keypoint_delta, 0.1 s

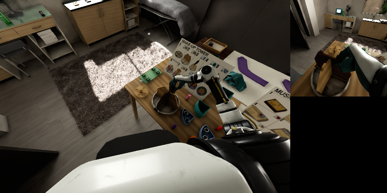R 177 573 398, -46 82 -33, -73 -13 67, 0, tips 16 39 124, 22 55 126, 4 52 125, -13 50 122, -27 50 109. Base. Head -11 59. Camera 721, 0 86 52, 100 0 0

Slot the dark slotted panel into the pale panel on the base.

R500501500499499500500499500t492532483i496477488m501490495r501494497 B500500500
